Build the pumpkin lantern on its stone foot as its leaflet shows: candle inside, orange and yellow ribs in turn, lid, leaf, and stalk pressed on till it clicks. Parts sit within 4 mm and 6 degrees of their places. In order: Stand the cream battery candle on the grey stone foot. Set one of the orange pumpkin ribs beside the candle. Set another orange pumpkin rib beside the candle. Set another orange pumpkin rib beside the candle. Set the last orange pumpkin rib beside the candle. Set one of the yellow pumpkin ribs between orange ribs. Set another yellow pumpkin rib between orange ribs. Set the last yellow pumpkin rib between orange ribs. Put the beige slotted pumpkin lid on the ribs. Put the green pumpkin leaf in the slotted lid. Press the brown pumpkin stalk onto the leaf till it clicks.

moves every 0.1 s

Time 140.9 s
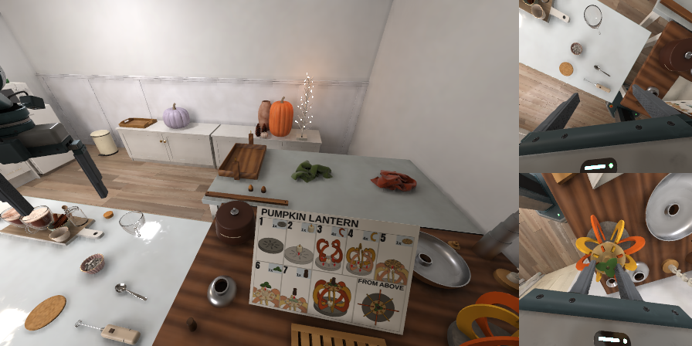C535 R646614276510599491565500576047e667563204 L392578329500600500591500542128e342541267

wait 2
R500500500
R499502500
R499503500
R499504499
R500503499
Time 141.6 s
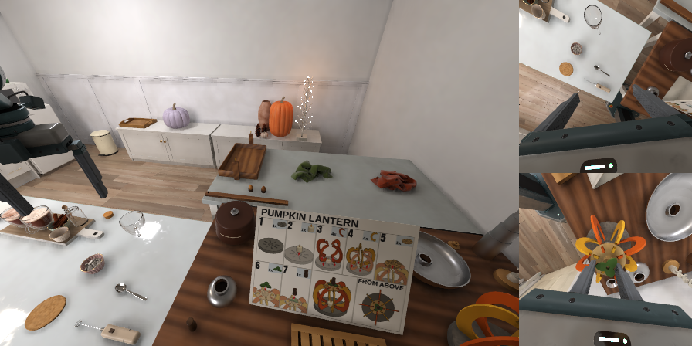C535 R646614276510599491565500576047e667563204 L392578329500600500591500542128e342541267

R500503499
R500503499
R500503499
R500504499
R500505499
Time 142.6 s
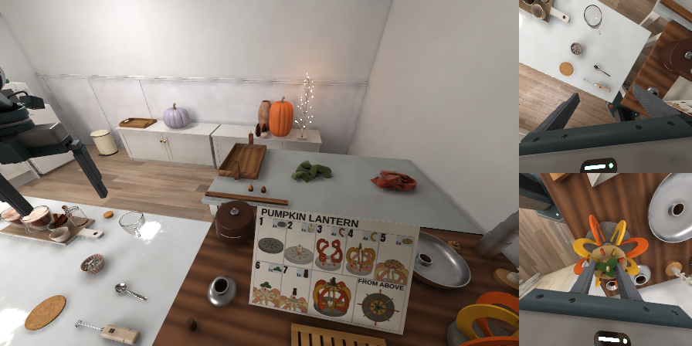C535 R646619276510599491565500576047e667562203 L392578329500600500591500542128e342541267

hold
hold
hold
R500500499500500500500
hold
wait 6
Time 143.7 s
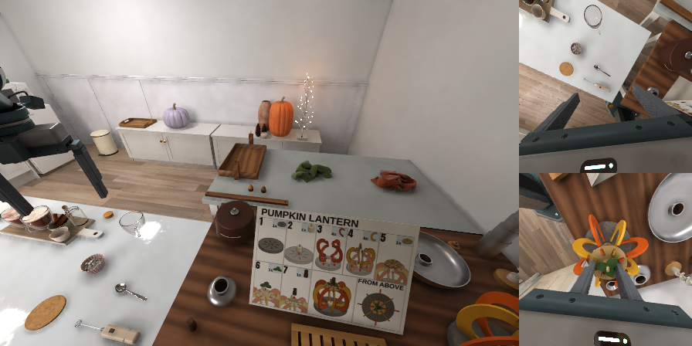C535 R646619276511599491565499576047e667562203 L392578329500600500591500542128e342541267

R500499499500500500515
hold
hold
hold
R500498499
R499494499500500501500
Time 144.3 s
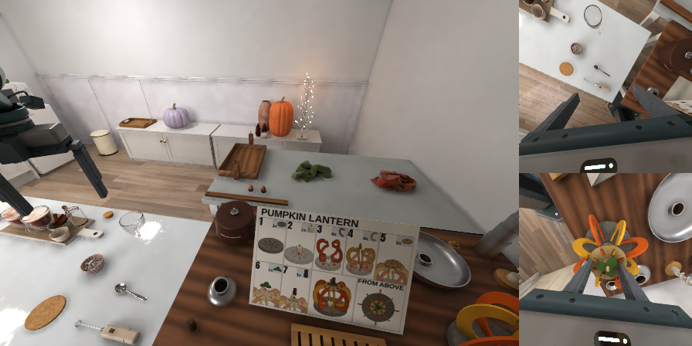C535 R646619276511599491565499576062e667562203 L392578329500600500591500542128e342541267

R498488500500499501500
R495479503
R492473507501497501500
R487470512503494504500
R483470516504490506500
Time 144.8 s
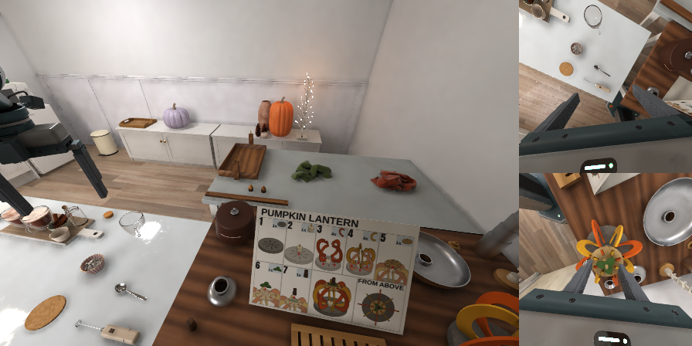C535 R643610279509599493561500579062e668562206 L392578329500600500591500542128e342541267

R479472519505487508500
R476474521505486508500
R479479519504488507500
R483485515503492505500
R490491509
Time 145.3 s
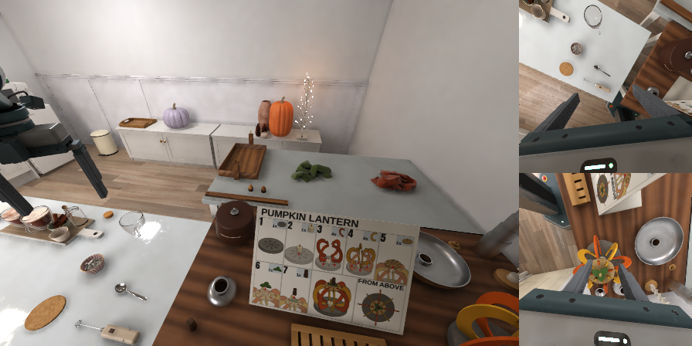C535 R636602287500600499548500588062e669560213 L392578329500600500591500542128e342541267

hold
hold
hold
hold
B496503498
B486510492
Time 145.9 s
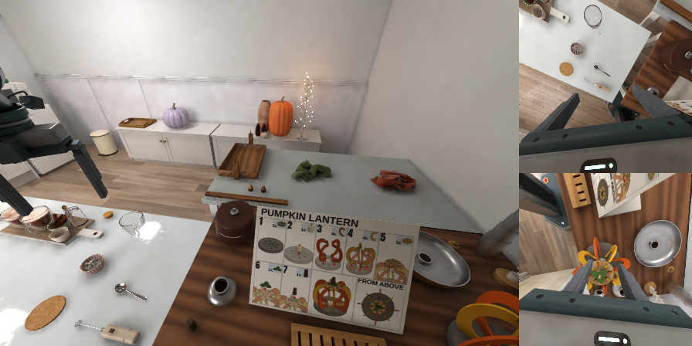C535 R635601287499600500548501588062e669560215 L392578329499600500591501542128e342541266

B473519484
B462528478
B455533475
B454533475
B460529477
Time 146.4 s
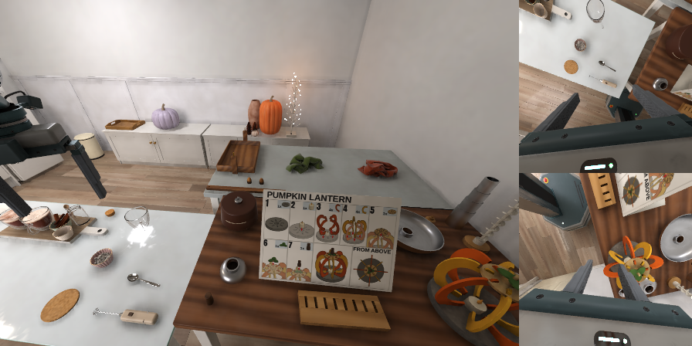C534 R635600287500600500548500588062e672560219 L392578329500600501591500542128e344541269

B470522483
B484512490
hold
hold
hold
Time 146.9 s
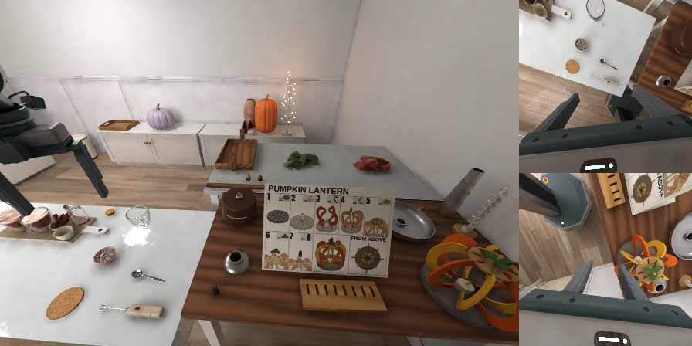C535 R635601287499600500548501588062e669560214 L392578329500600500591500542128e342540267

hold
hold
R498498496
hold
hold
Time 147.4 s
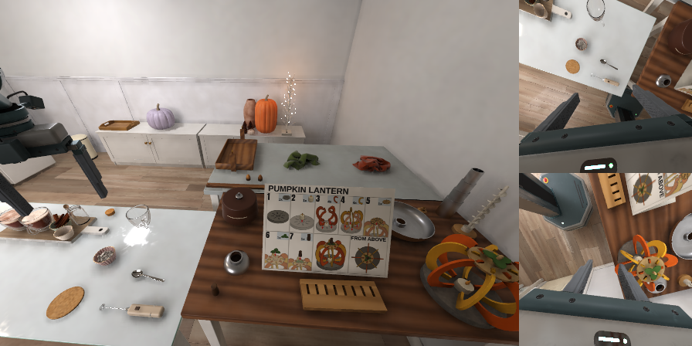C535 R635601287500600500548500588062e670560215 L392578329500600500591500542128e342541267

hold
hold
hold
R498499499500500500482
R492499502
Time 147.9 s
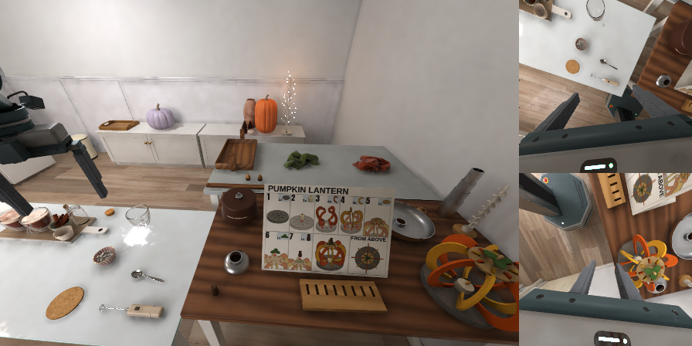C535 R635601287499600500548500588044e670560214 L392578329500600500591500542128e342541267

R483500506
R465501514
R447501521
R429502528
R419502531
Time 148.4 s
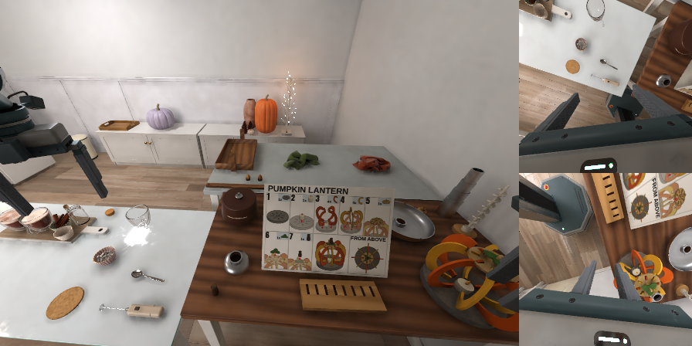C535 R617602295500600500548500588044e670557229 L392578329499600500591500542128e342541267

R413504532e488483602
R410506531500499501500e478482608
R409507530e468483610
R409509528e456485610
R408510526501499501500e445488608
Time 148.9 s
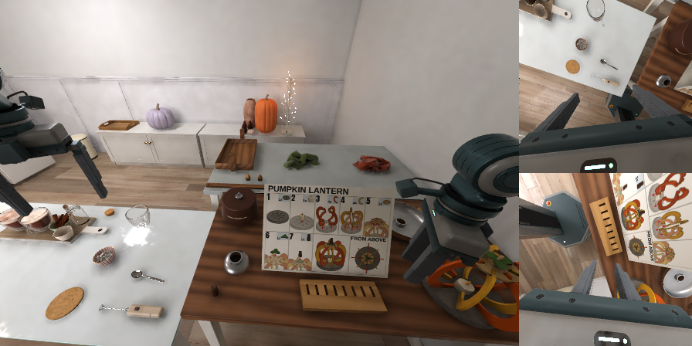C535 R582605307500600499547500588044e661550272 L392578329499600500591500542128e342541267

R408512525e437490602
R408515523
R408517521
R408520518500499501500
R408522515e412508571
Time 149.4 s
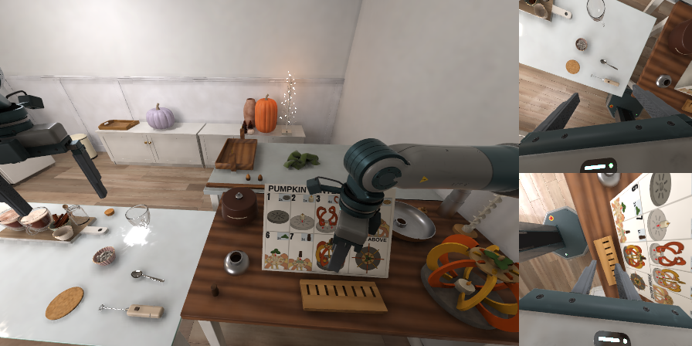C535 R546611316501600499546500589044e633548310 L392578329500600500591500542128e343541266

R409525512e410510561
R409528509
R410531505501499501500
R411534502
R412537500
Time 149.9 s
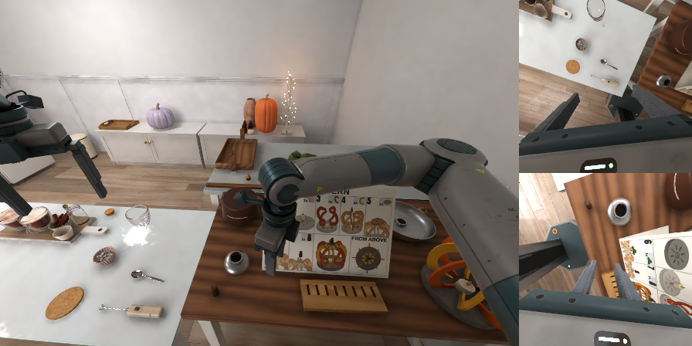C535 R510623318501600499545500589044e596554331 L392578328500600500591500542128e343541266

R414539499
R416541499
R419543499
R428543499e429527501
R441540499e440525497
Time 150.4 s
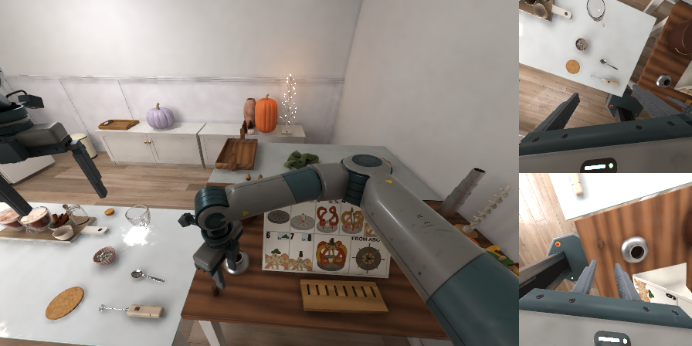C535 R478640318501600499545501589044e562565336 L392578328500600500591500542128e343540266

R460533500
R477525500
R490515501
R497507501
hold
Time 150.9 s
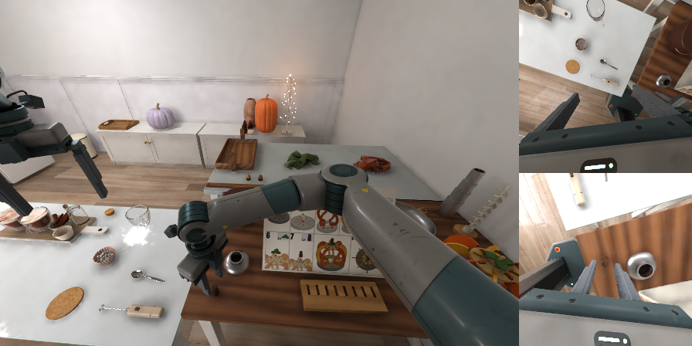C535 R469648318500600500545500589044e552571335 L393578328500600500591500542128e343540267

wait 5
R502499499
hold
R502499499
hold
hold
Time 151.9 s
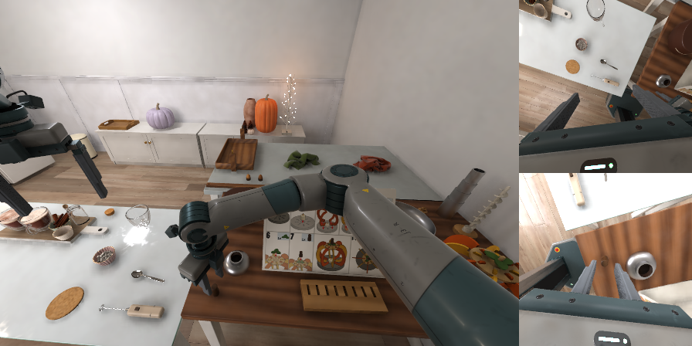C535 R469648318500600500545500589044e552572335 L392578328500600500591500542128e343540267

R501504498
R500510497500499500500
R500517497
R500522498
R501521499
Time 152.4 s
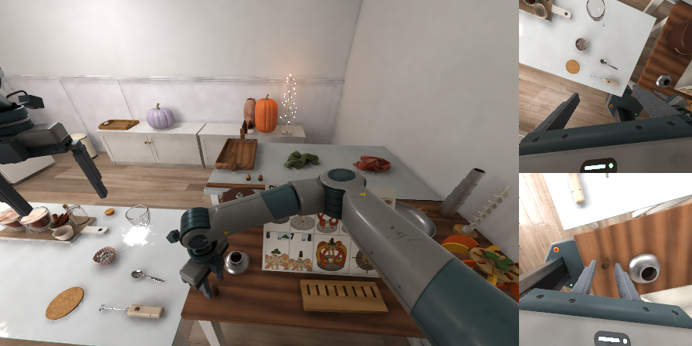C535 R469654317500600500544500590044e552574335 L392578328500600500591500542128e343540267

R501517498
R501510499
hold
hold
hold
R501499499501500500460
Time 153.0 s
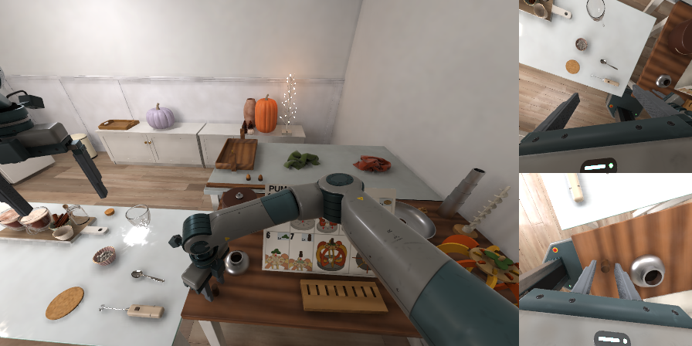C535 R469657317500600500544500590044e552577334 L393578328500600500591500542128e343540267

R501499499501500500460
R501499499500500500468
hold
hold
hold
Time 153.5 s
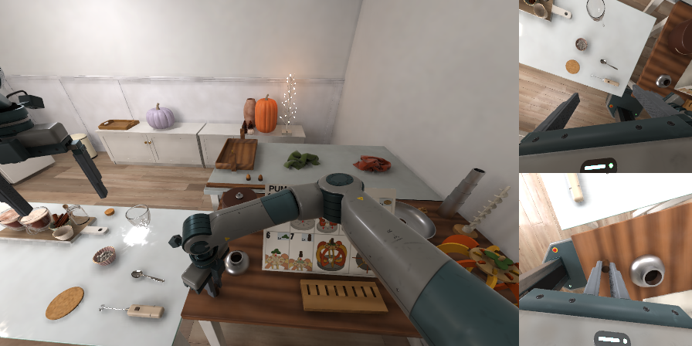C535 R469657317500600500544500590018e552577334 L392578328500600500591500542128e343540267

R501493499
R502486499
R504473499
R509460499
R522446499
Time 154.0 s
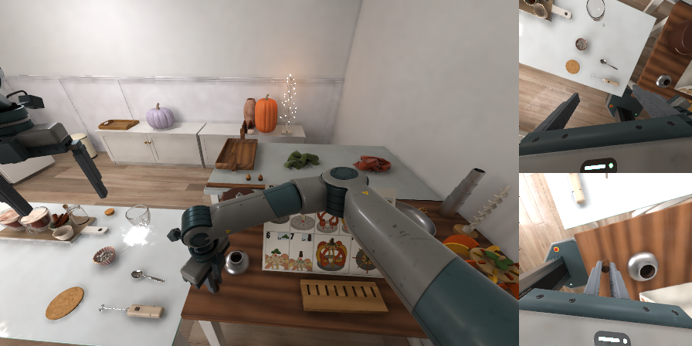C535 R471649317500600500544500590018e553573335 L393578328500600500591500542128e343540266

R536437499
R553436499
R567441499
R577451498500499500500
R584459498
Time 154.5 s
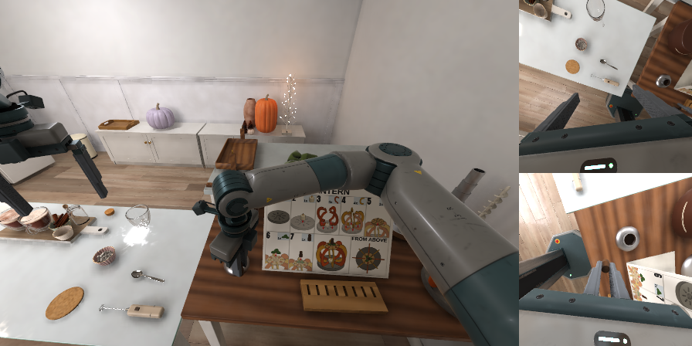C535 R493626318499600501544500590018e573558336 L393578328500600500591500542128e343540266

R587464498
R588467499499499499500
R589469499e589482468
R589471499e589483460
R590473498e588486452
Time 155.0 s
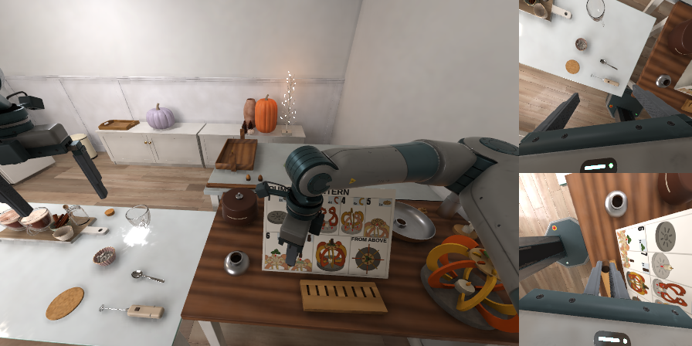C535 R527614318499600500543500590018e609551326 L392578328500600500591500542128e343541266

R591475498500499499500e586490444
R592477498e583495437
R592479499500499499500e579500431
R593482499499499499500e572502426
R593485499
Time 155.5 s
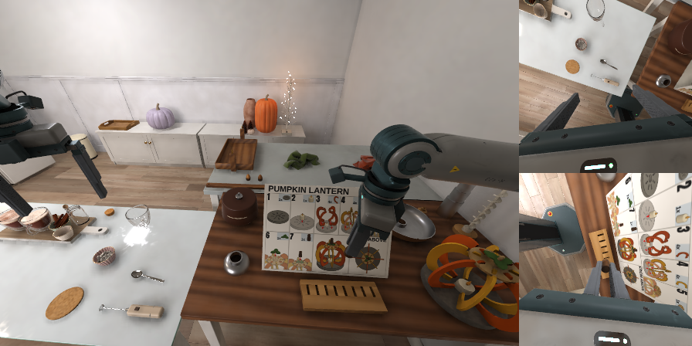C535 R563605318499600500542500591018e642548301 L392578329500600500591500542128e342541266

R594487499
R594489499500499499500
R594492498
R594494498
R595497498500499499500
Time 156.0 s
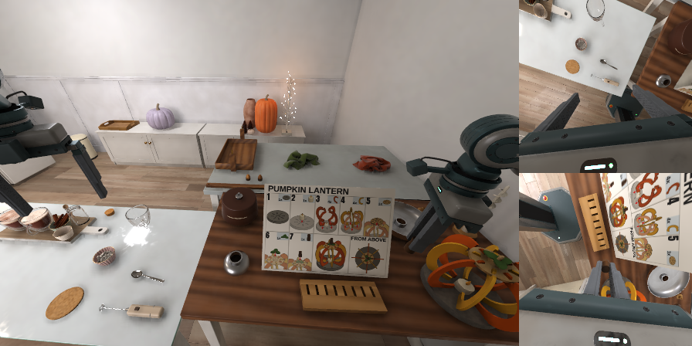C535 R599601319499600500541500591018e663553269 L392578329500600500591500542128e342541267

R595499499
R595501499
R594502499
R594503499500499498500
R592505499
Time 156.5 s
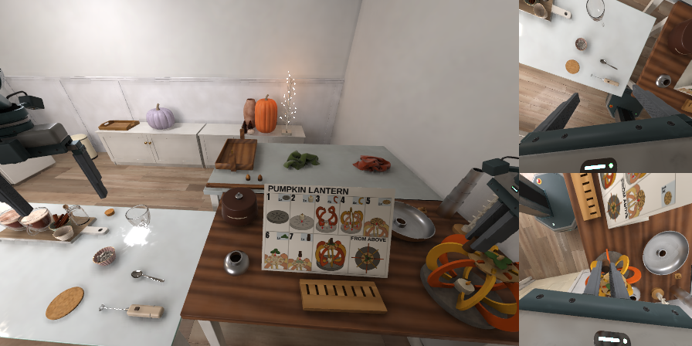C535 R636601319499600500540500592018e669557246 L392578329500600500591500542128e342541267

R582509498
R570511498
R550513498
R532512499
R516509499
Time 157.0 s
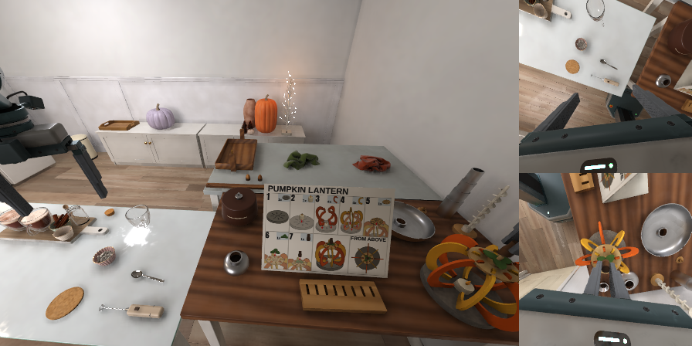C535 R658606319500600500539500592018e670558238 L392578329500600500591500542128e342541267

hold
hold
R500500499
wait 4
R498499499
hold
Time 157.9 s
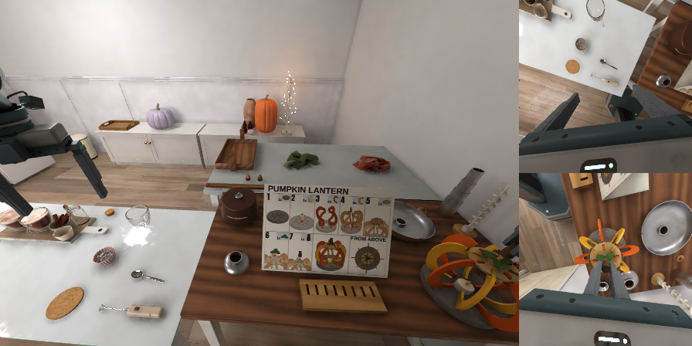C535 R659607319500600500539500592018e670558237 L392578329500600500591500542128e342541267

hold
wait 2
R500500500
R499502500
R499504500
R499504499
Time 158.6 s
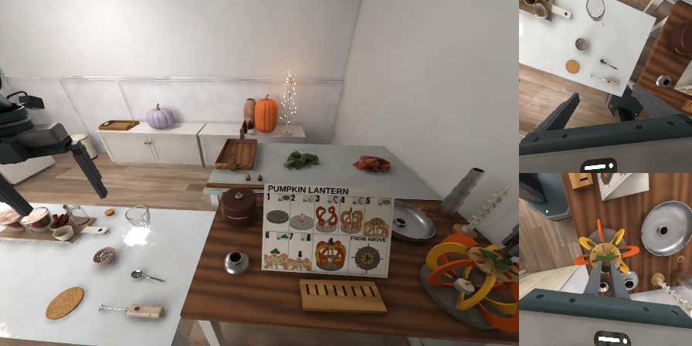C535 R659607320500600500539500592018e670558237 L392578329500600500591500542128e342541267

R500503499
R500503499
R500503499
R500503499
R500503499
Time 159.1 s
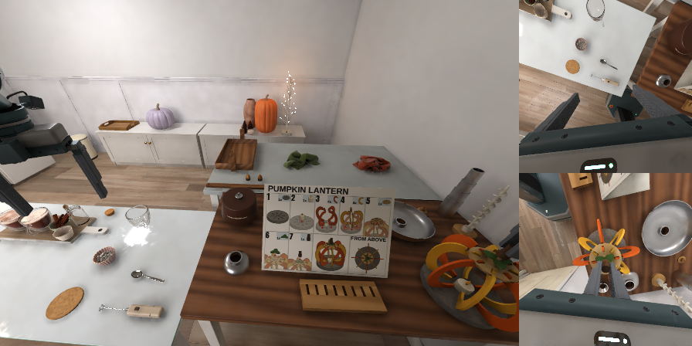C535 R659609320500600500539500592018e670559237 L392578329500600500591500542128e342541267

R500504499
R499505499
R499506499
R499505499
hold
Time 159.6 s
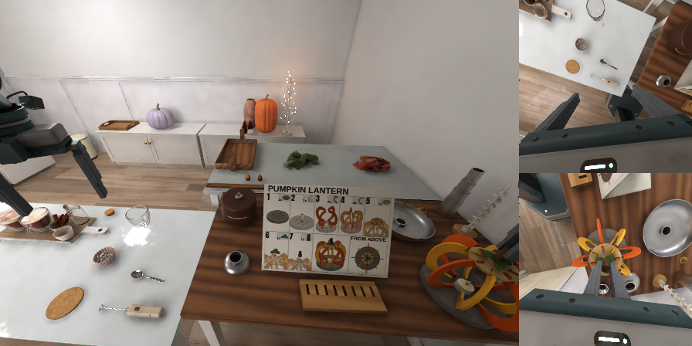C535 R659611320500600500539500592018e670559237 L392578329500600500591500542128e342541267

hold
hold
R500502499
R500505499
R500506499
R500508499
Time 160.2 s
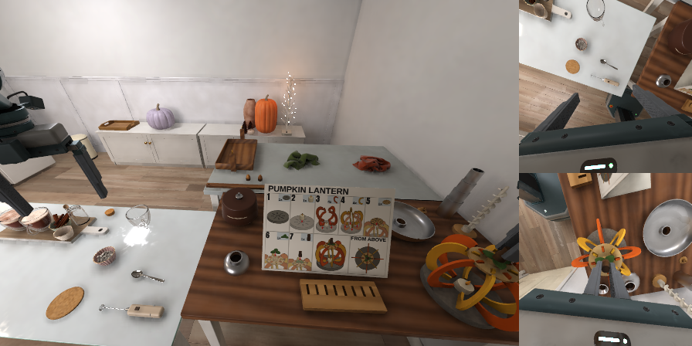C535 R659612320500600500539499592018e671559237 L392578329500600500591500542128e343541267

R500509499
R500510499
R500510499
R500509499
R500505499
R500500499
R500499499
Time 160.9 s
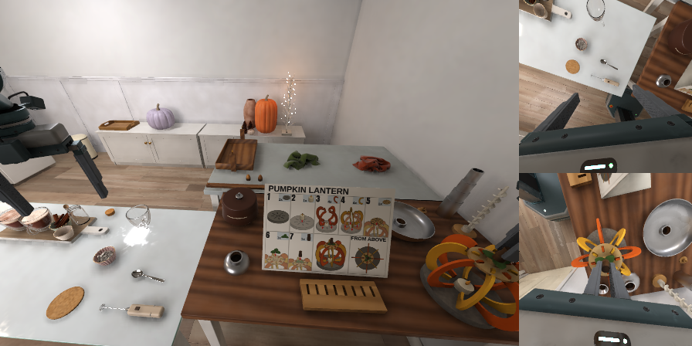C535 R659612320500600500539499592018e671559237 L392578329500600500591500542128e343541267

hold
hold
hold
hold
hold
R500499499500500500515
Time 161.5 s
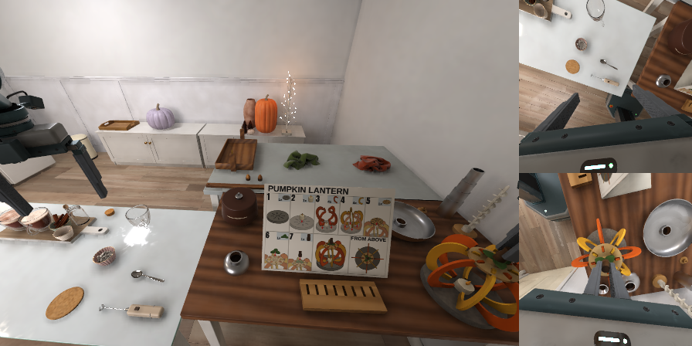C535 R659612320500600500539500592018e670559237 L392578329500600500591500542128e342541267

hold
hold
R499499499
R499496499
R500489499
R501478499500501500500
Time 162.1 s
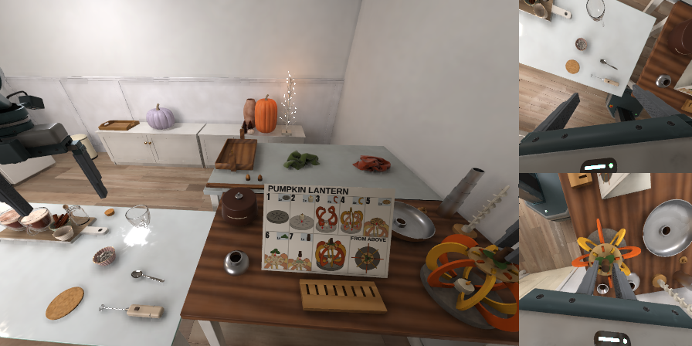C535 R659610320500600500539500592033e670559237 L392578329500600500591500542128e342541267

R504467499500502500500
R507460498500504500500e499491508 Le501499501
R510457498500507500500
R515459497500510500500
R519461497500512500500
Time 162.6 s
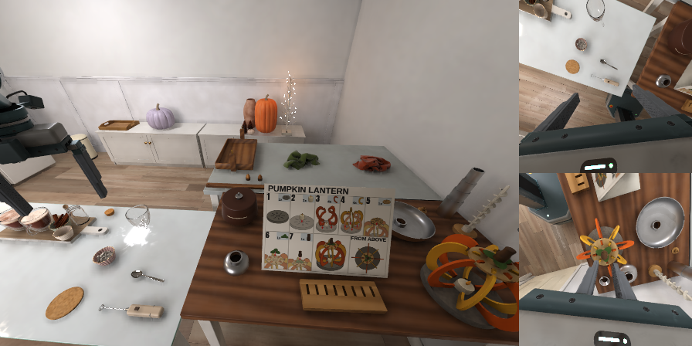C535 R663595319500600500547500588033e670556239 L392578329500600500591500542128e342540267

R524466496500513500500
R528470496500513500500
R532474496500513500500
R535478496500512500500e498489506
R534482496500510499500e498486502
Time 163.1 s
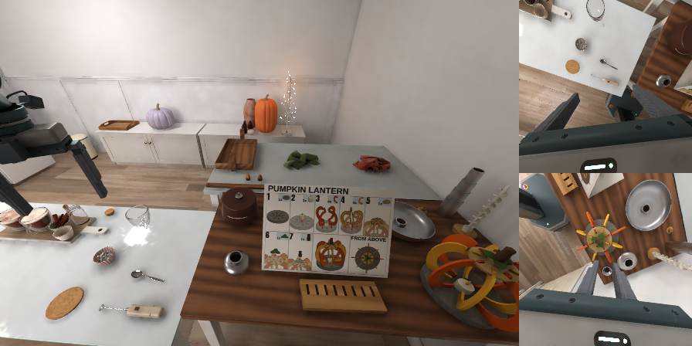C535 R675584318499600500561500579033e670554241 L392578329500600500591500542128e342541267

R529487496500507499500e499487502
R520492497e499491502
hold
hold
hold
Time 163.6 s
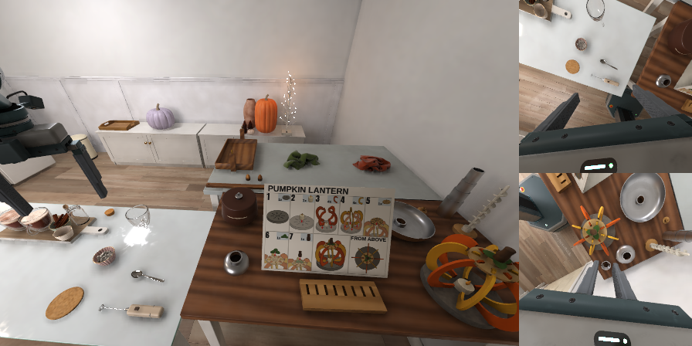C535 R681582318500600500565500576033e669550242 L392578329500600500591500542128e342540267

R500499498
hold
hold
hold
hold
hold
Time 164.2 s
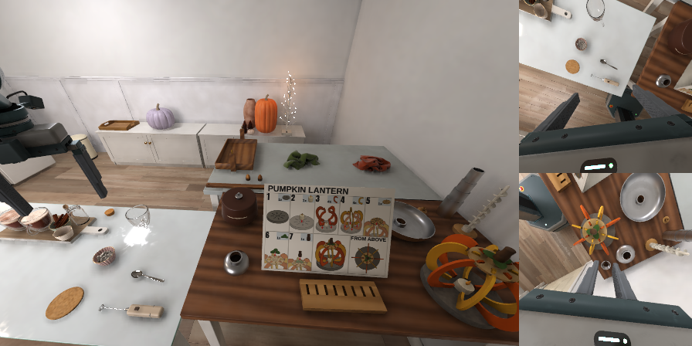C535 R681582318500600500565500576033e669550241 L392578329500600500591500542128e342540267

hold
hold
hold
hold
hold
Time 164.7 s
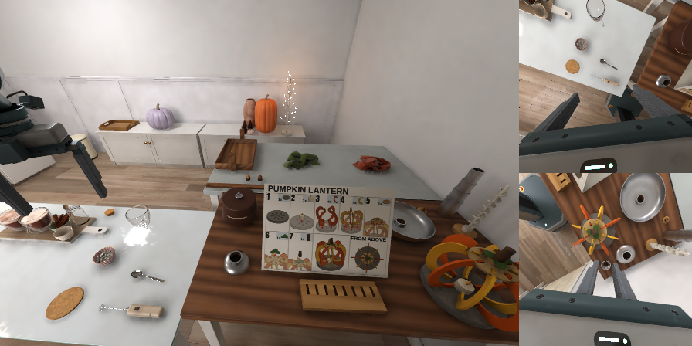C535 R681582318500600500565500576033e669550241 L392578329500600500591500542128e342540267

done
